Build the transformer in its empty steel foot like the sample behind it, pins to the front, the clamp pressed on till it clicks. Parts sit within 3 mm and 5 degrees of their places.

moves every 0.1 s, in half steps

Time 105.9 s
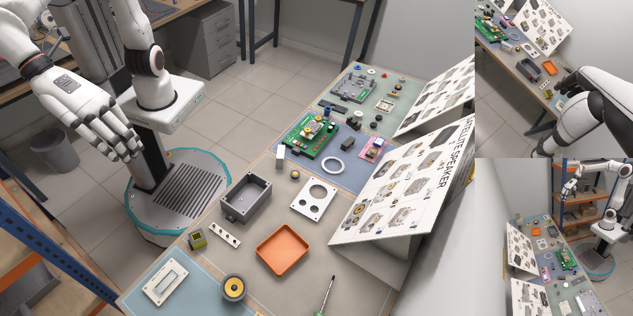C548 R415621378500600500590500456136t521485675i530648677m506649678r482650673l460647646e407545488

hold
Ri499500500m500497500
Ri497500500m500473498r500485502l500497502
Ri494500500m501438479r501441491l502469509
Ri493500499m502425446r502417458l509424494
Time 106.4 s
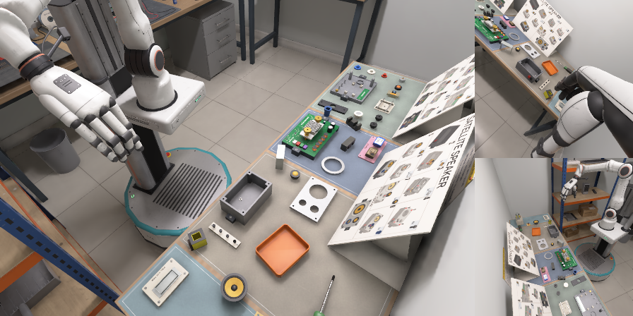C548 R415621378500600500590500456125t521485675i526648677m506614673r482623674l461636651e407545488

Rm503448440r503433425l510415454
Rm502479459r502471437l506449436
Rm501496485l501488453
Rm500499491r501500493l500502483
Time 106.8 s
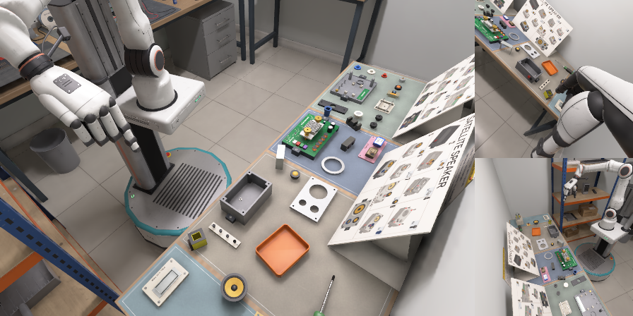C548 R415621378500600500590500456097t521484675i522643678m509562612r485557597l469554593e407545488

R502500502i500501500r500500497l501502492
R513502505t500506501i500496500l501501495
R535506510500504500500t500511501i500490500
R563510517500506500500t500514501i500488500
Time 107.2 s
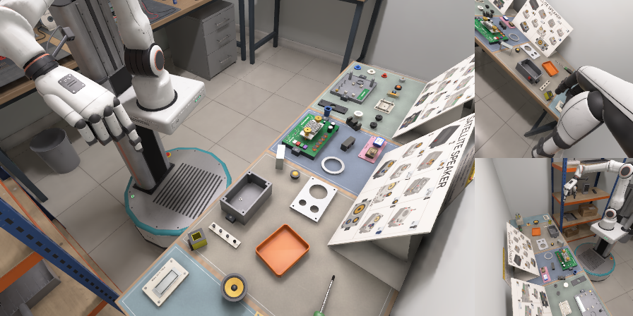C548 R418622378500600500589500455087t522491676i522637678m509562606r486557594l470556585e407545489

R584516523500508500500t500513500i500489500
R595518531498508500500t500512500i500488500
R599518535498508500500t500512500i500489500
R600518541498510498500t500512500i500496500
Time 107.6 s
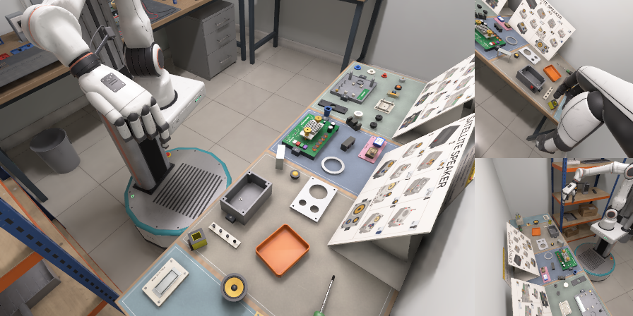C548 R435625383499600501587501450065t522506677i522623678m509562606r486557594l470556585e409545498

R600518545498510498500t500504500i500495500
R597518547498510498500t500503500
R597518547498508498500t500503500m500500499
R597518547498508498500t501517499i501485499m500500496r500501497l500500497
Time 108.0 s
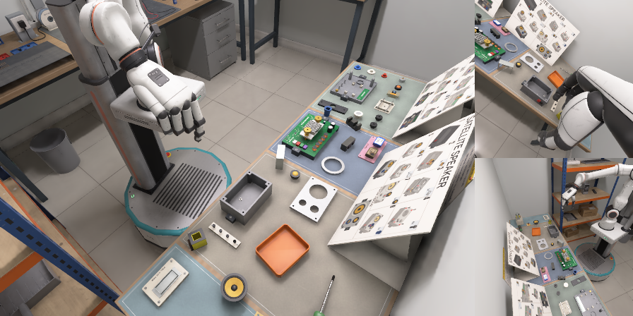C548 R459630393499600501582502443053t522514677i522617678m509562606r486557594l470556585e406546506

R597518547498510498500t500502500i500498500m501500500r500501500l501500500
R595516547498510496500i499504500m500500501
R597518547498508496500m500500502
R598518545498508496500
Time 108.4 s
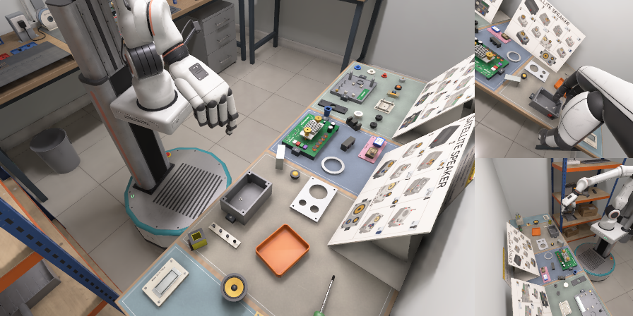C548 R481634403499600501578501437050t522517677i521616678m509562605r486557594l470556585e401546507

R596518545498510498500
R597518547498510498500
R597518547498508496500
R598518545500508496500
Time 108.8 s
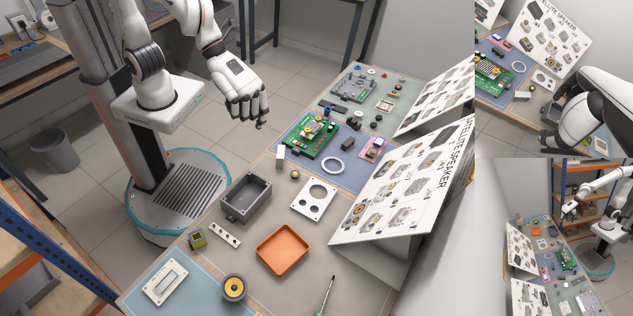C548 R502638412499600500573501432051t522516677i521616678m509562605r486557594l470556585e402545500

R600518543500508496500
R600518543500508498500
R598518543500508498500
R600516543500510498500
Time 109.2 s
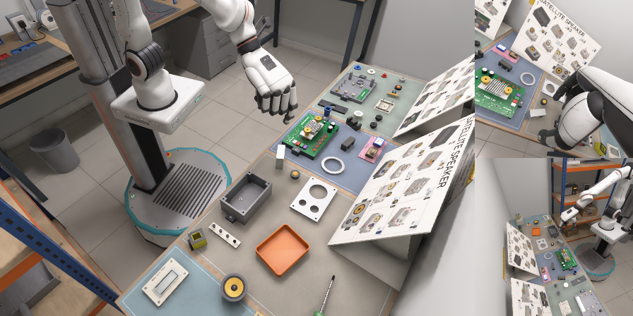C548 R521642420499600500569501427051t522516677i521616678m509562605r486557594l470556585e413545492

R598516541500510498500
R598518541498508496500
R596518541498508496500
R596516541500508498500
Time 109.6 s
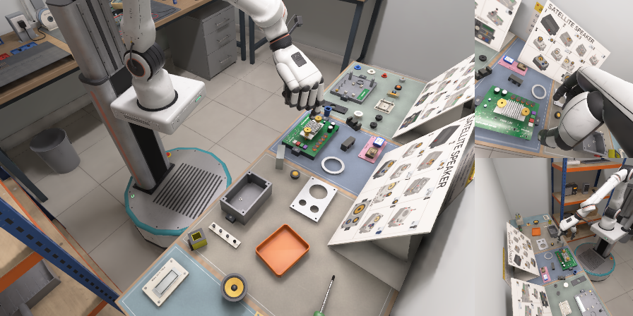C548 R546647430499600500562500422051t522516677i521616678m509562605r486557594l470556585e429547487

R598516541500508498500
R596516541500508498500
R596516541500510498500
R596516541500510498500
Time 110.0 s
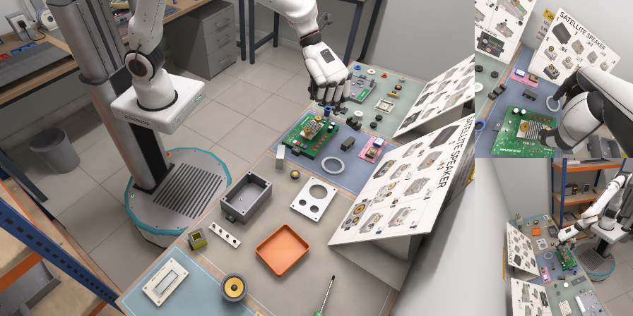C548 R565650438499600500558501418051t522516677i521616678m509562605r486557594l470556585e448555486

R596518541498508498500
R596518541498508496500
R596520541500508496500
R589528536500508498500
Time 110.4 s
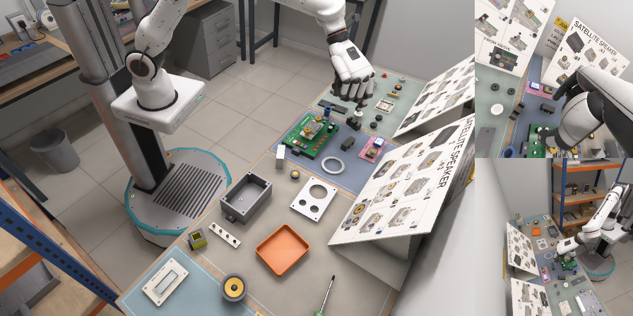C548 R586655447499600500551501414051t522516677i521616678m509562605r486557594l470556585e467567487

R577538531498506498500
R552550522500504498500
R519552508
R500538500
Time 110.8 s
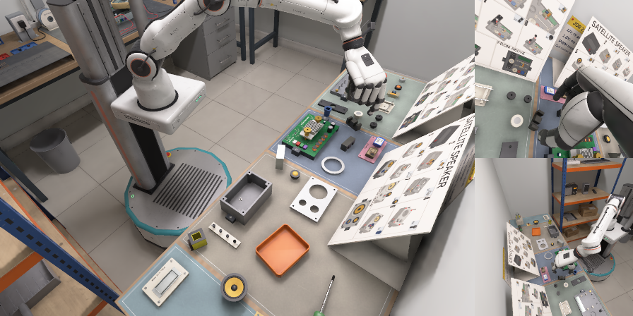C548 R601666453498600500547501412051t522516677i521616678m509562605r486557594l470556585e480581489

R496514498
hold
hold
hold
hold
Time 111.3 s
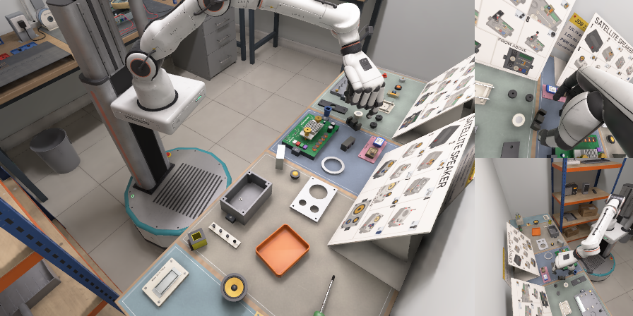C548 R601668453499600500548500412051t522516677i521616678m509562605r486557594l470556585e480581489

hold
R496494498
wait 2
R496498500
hold
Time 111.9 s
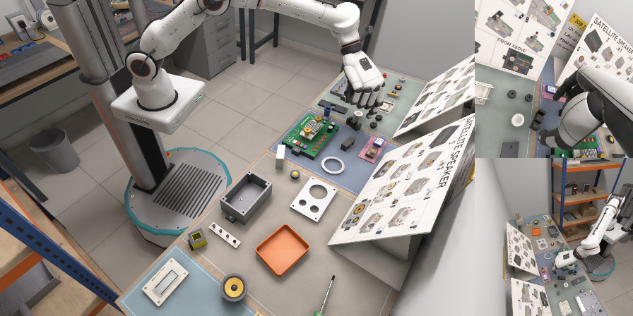C548 R601668453500600500548500412051t522516677i521616678m509562605r486557594l470556585e479580489

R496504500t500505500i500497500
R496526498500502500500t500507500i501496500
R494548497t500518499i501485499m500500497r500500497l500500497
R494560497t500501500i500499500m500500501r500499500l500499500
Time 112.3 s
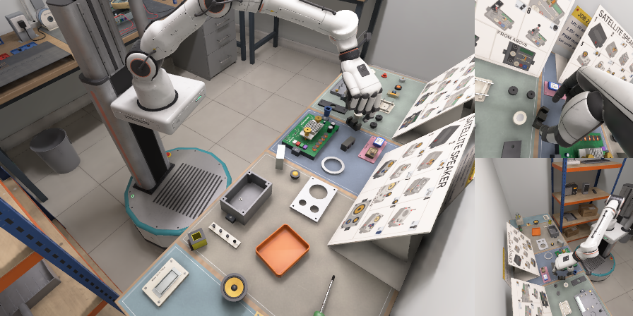C548 R600675452499600500547501412034t522529676i522606678m509562604r486557592l470556583e480582489

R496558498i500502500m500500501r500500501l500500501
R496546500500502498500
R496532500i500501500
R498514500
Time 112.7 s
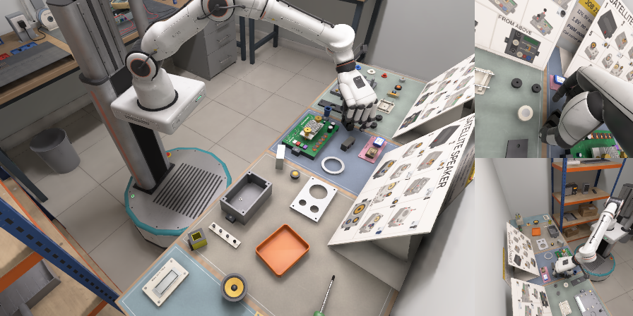C548 R600684452500600500546500411044t522521677i522612678m509562605r486557594l470556585e482585489

hold
hold
R498492500
R498476500t500495500i500505500
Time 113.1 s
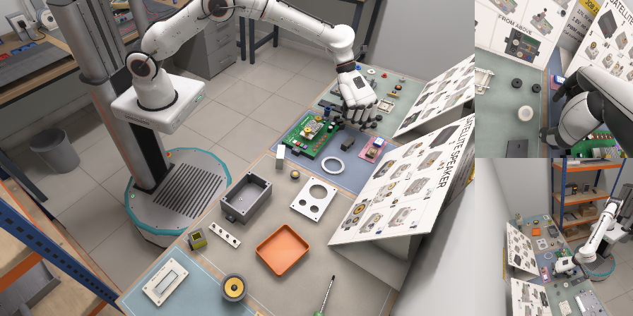C548 R600685452500600500546500411044t522521677i522612678m509562605r486557594l470556585e483585489

R496456500
R488438501500508500500
R480432502500520500500
R474438503500528500500
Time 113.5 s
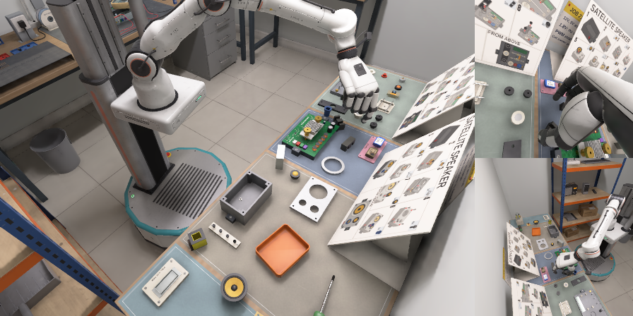C548 R598671453501600500537500407051t522517677i522616678m509562605r486557594l470556585e480581489

R469450505500534502500
R467454504500536502500
R467458504500534502500
R470476503500530502500
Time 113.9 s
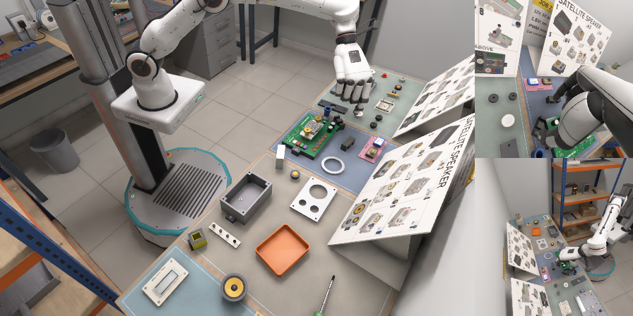C548 R591662454501600500513500401051t522517677i522616678m509562605r486557594l470556585e479579492

R474500501500526502500
R484526500500516502500
R492540499500506502500
R496530500
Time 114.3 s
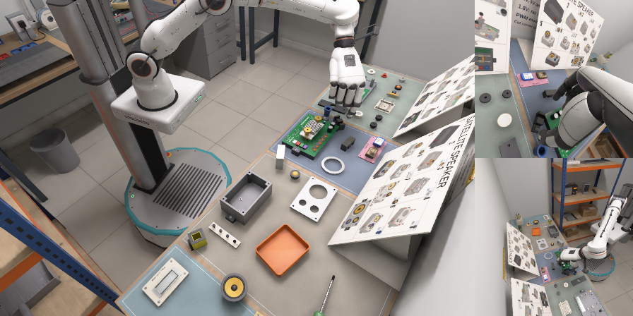C548 R589668454501600500503500400051t522517677i522616678m509562605r486557594l470556585e480581492

hold
hold
hold
R494514499502494500500t500505500i500497500
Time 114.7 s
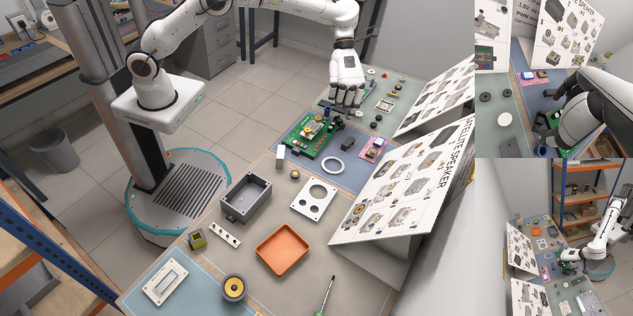C548 R589668454500600500503500400051t522517677i522616678m509562605r486557594l470556585e481582492

R492530501502488500500t500506500i500496500r500500499
R488540501500484500500t501517499i501485499m500500497r500500497l501500497
R490542503500482500500t500501500i500499500m500501500r500500499l501500500
R492544501500488500500i499502500m500500501r500500501
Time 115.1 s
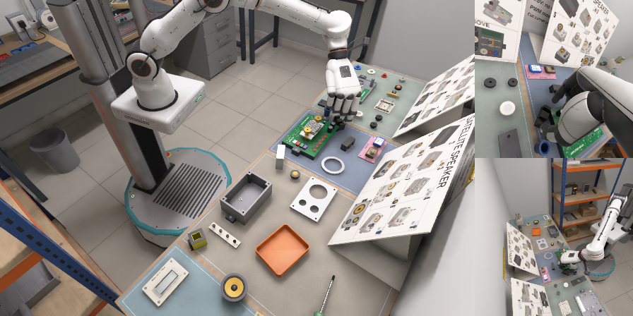C548 R587678455499600500515500401038t522526676i522609678m509562604r486557593l470556584e479579492

R494540499500494500500l500500501
R496532500
R498522500
R498510500
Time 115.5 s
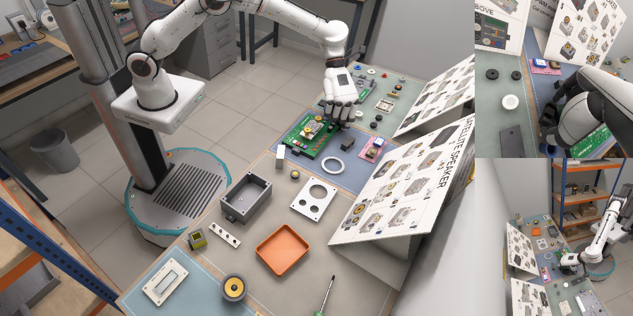C548 R587684455499600500517500401043t521522677i521611678m509562606r486557594l470556585e480581492

hold
hold
Rt500505500i500497500
Rt500507500i500495500
hold
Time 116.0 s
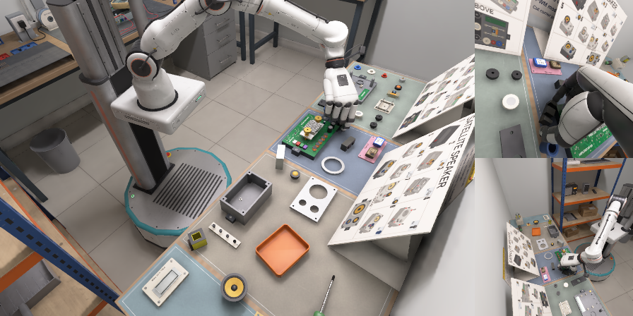C548 R587685455499600500517500401040t521524677i521610678m509562606r486557594l470556585e480581492

Rt500505500i500495500
Rt500504500i500496500
Rt500504500i500496500
Rt500504500i500501500
Ri500496499
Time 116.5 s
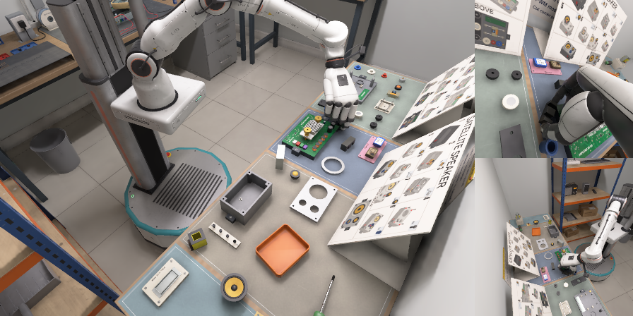C548 R587685455499600500517500401031t521532677i521606678m509562606r486557594l470556585e480581492

Rt501512498i502486498m500500496r500500497l501500497
Rt502521495i503477496m500499495r500500496
R498494498t502524494i503476495m500500495r500500496l501501496
R498478500t502525493i502475494m500500495r500500496l501501496
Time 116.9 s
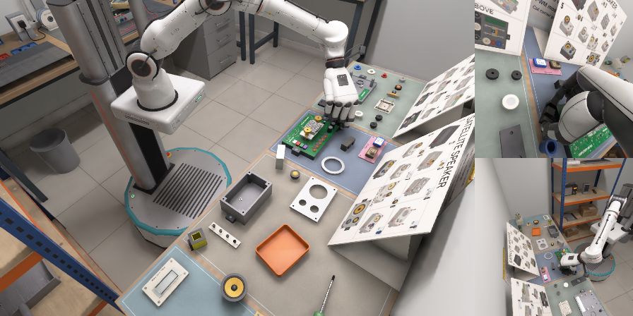C548 R587684455499600500517500401028t521533676i522603678m509562600r486557590l470556581e480581492

R498458500t502525494m500500496r500500496
R498430500m500500496r500501496l500501497
R494410495m500500496r500501496l500501497
R487398489500502500500m500500496r500501496l500501497
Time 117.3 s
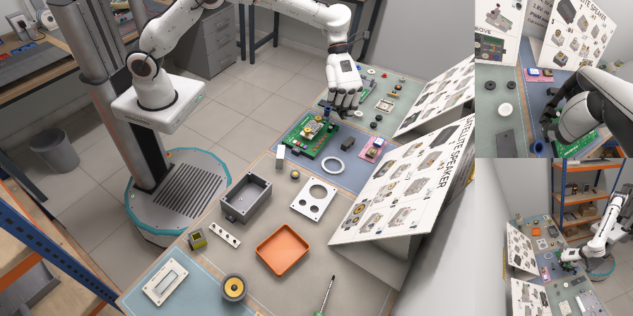C548 R587671455500600500517500401028t521533676i521603678m509562595r486558585l470558577e477577492

R474404477500504500500m500500496r500501496l500501497
R455426455502508500500
R437450435502510500500m500501497r499501498l500501498
R426474425500512500500m500502498r499502498l500501498
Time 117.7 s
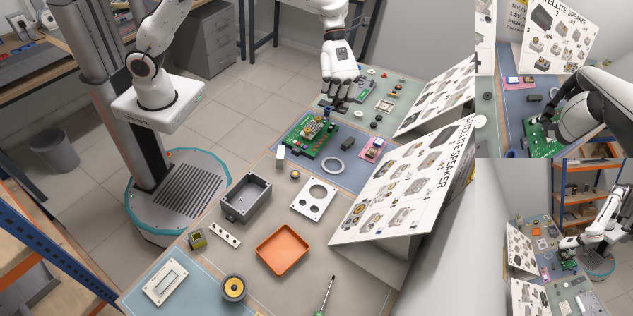C548 R576654444500600501510501401028t521533676i521603678m509562590r486559581l469559573e468568489

R424484425500514502500
R422490423500514502500
R422494423500514502500
R422498423498514502500
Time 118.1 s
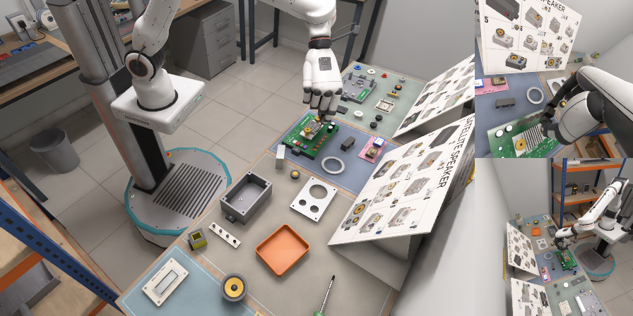C548 R560653428500600501500501400029t521533676i521603678m509564589r486560580l469560572e458560484

R422498423498514502500
R424498423500512500500
R422498423500514500500
R424498425498514502500
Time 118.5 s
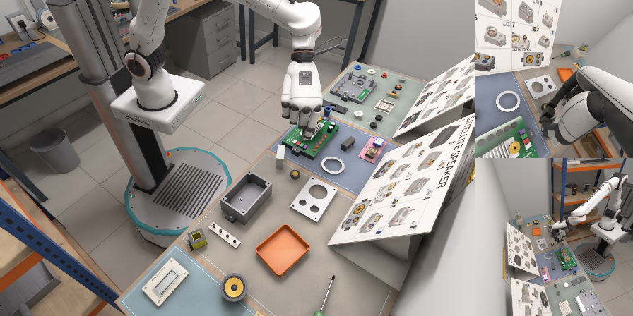C548 R543653411501600501490502400029t521533676i521603678m509564589r486560580l469560572e449556480

R424498423498512502500
R422498423498514502500
R422498423498514502500
R424498423498514502500
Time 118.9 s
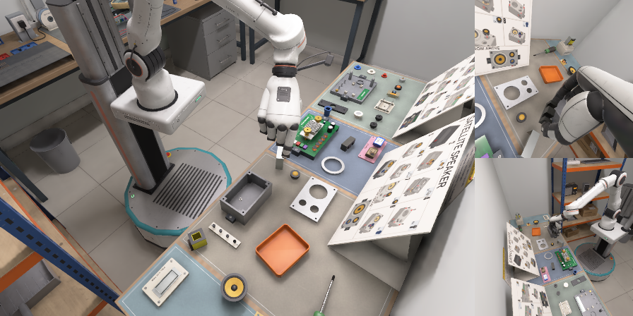C548 R526653394500600501481501402029t521533676i521603678m509564589r486560580l469560572e443554476

R426498425498512500500
R424498425498512502500
R422498423498514502500
R426498425498514500500
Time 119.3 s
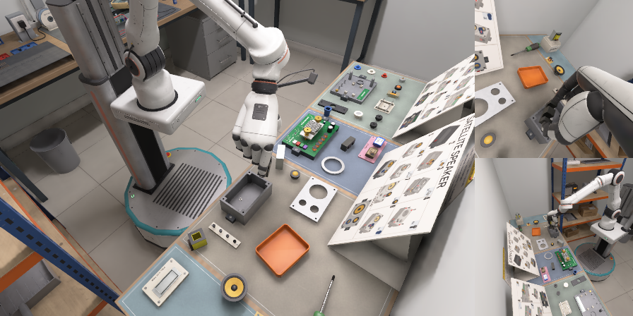C548 R509653377500600501471501404029t521533676i521603678m509564589r486560580l469560572e438553472

R424498425498514500500
R424496425498514502500
R424496425498514502500
R424498423498514502500
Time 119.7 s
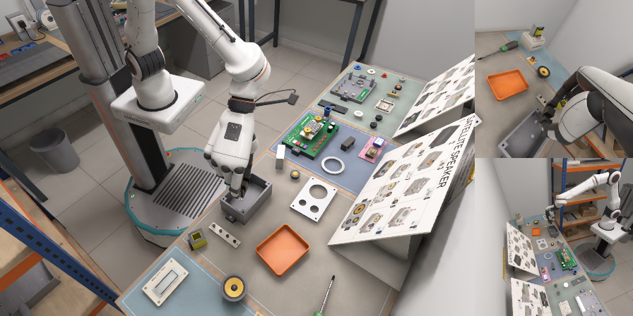C548 R493653361501600501461501408029t521533676i521603678m509564589r486560580l469560572e435553467

R424498423498512502500
R426496425498512500500
R426496425498514500500
R424498425498514502500
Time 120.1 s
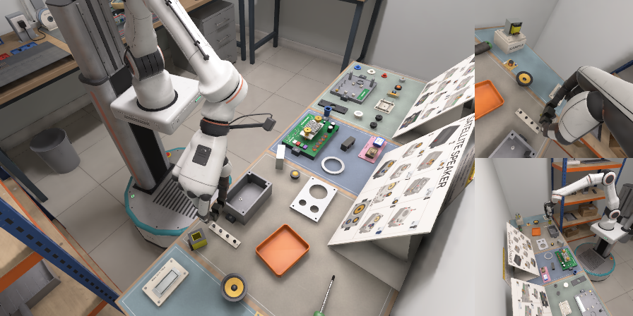C548 R476653344501600502453502412029t521533676i521603678m509564589r486560580l469560572e433556459

R426498425498512502500t501525494r500501499
R426498425496512502500
R426502425496514502500
R426512425498514500500
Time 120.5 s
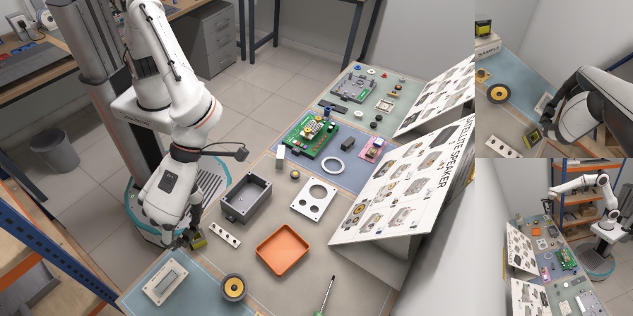C548 R459654328500600501444501417029t521533676i521603678m509564589r486561579l469560572e431560450

R428520426498514500500
R429530430498514502500
R437538437496512502500
R456552457496508500500
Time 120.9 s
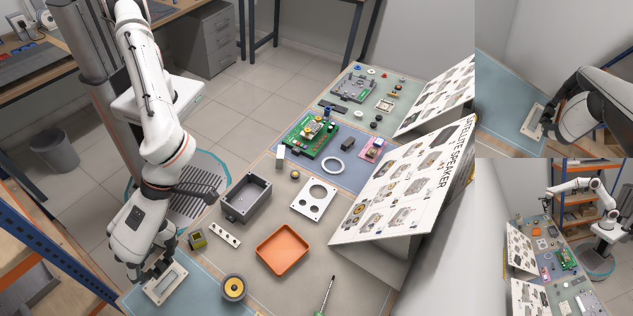C548 R444662313500600501437501422029t521533676i521603678m509564589r486561579l469560572e429569438

R478560479
R494552495
R502540502
R504520504
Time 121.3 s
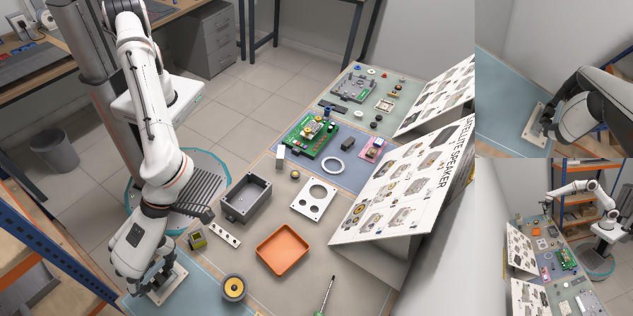C548 R443673311501600501436501423029t521533676i521603678m509564589r486561579l469560572e429573433

hold
R500496502
hold
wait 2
R500496504
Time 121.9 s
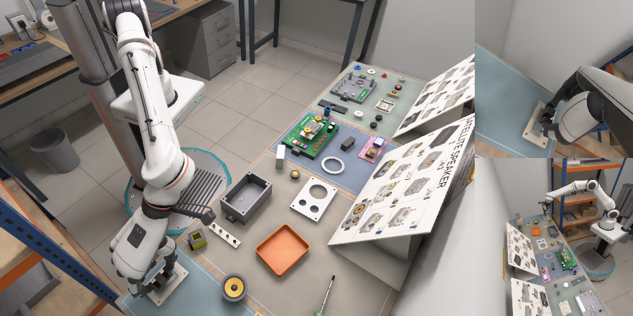C548 R443674311500600500436500423029t521533676i521603678m509564589r486561579l469560572e429573433

R501496506
R501496506
hold
hold
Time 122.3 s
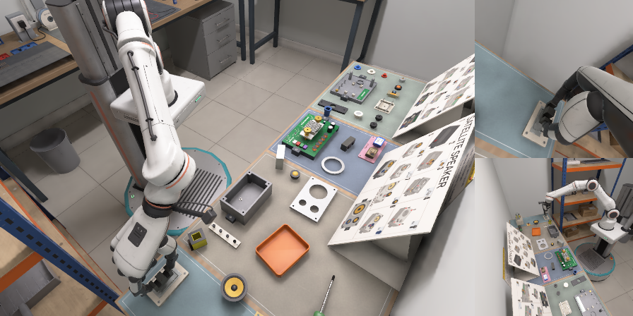C548 R443673312500600500436500423029t521533676i521603678m509564589r486561579l469560572e430573433

R499510508500502500500
R500522514
R501526512498502500500
R501518508
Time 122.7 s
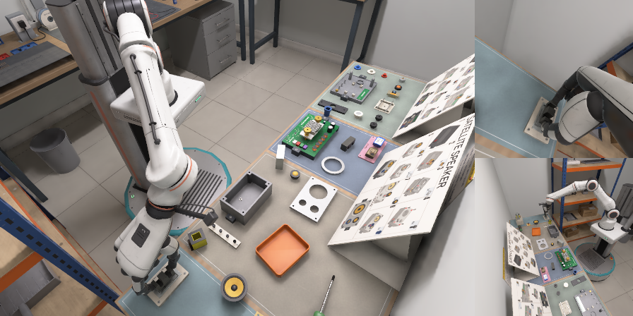C548 R443677313500600500436500423029t521533676i521603678m509564589r486561579l469560572e430573433

R499516506
R500514504
R498510502
R498506502
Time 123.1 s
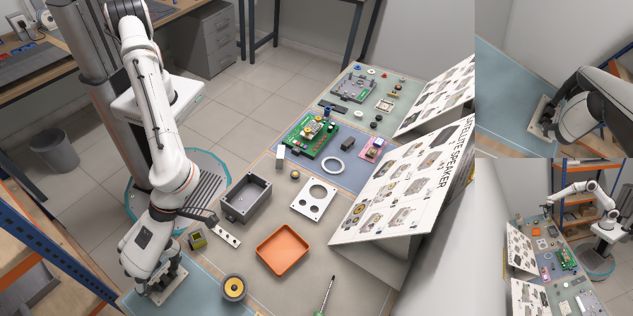C548 R443681313500600499435500424029t521533676i521603678m509564589r486561579l469560572e430574432

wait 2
Rt501513498i502487498
Rt499500500i500499500
R500498502t500499500i500501500
R500494502t500499500i500502500
R500474504t500499500i500502500
R500450504t500498500i500502500
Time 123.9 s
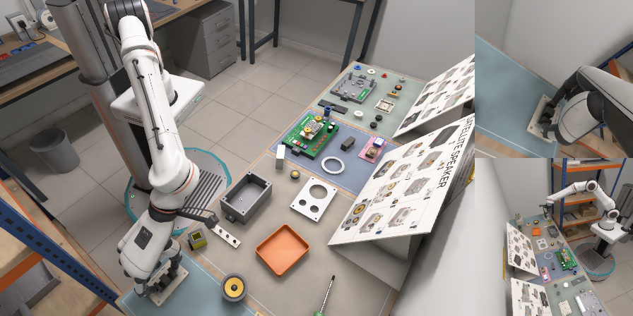C548 R443681313500600500435500424033t521531677i521606678m509564589r486561579l469560572e430573433

R502420504500496500500t500490500i500508500m500499506r500500504l501498504
R503408508500492500500i500506500m500498510r500498505l500498504
R508426519500482500500m500498510r500497510l501497508
R515452528502470500500m500500508l500499505
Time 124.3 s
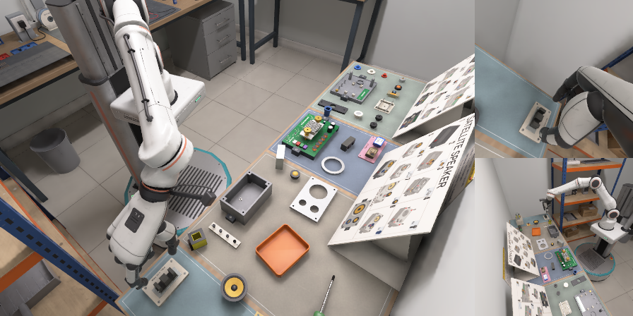C548 R444663315500600499441499419044t521521677i521612678m509561599r486558585l469557577e428566440

R519476532502464500500m500500506r500500505l501500504
R519484532500462500500r500500503l501500502
R518490534500462498500m500500502r500500503l501500502
R518492534500464498500l500500502
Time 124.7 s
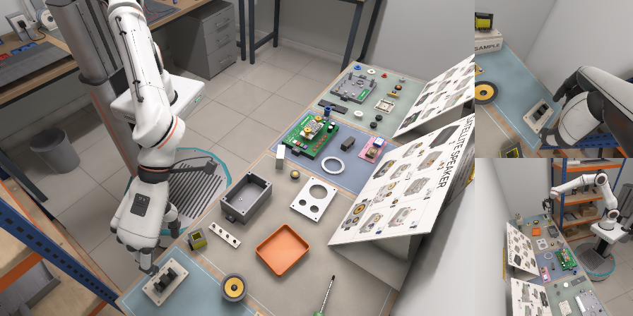C548 R449660321500600500466500406045t521520677i521612678m509561605r486558592l470556582e425560448

R520492534500464498500r500500502l500500502
R521492532500462498500
R519490532500462498500l501499501
R519490532500464498500l501499501
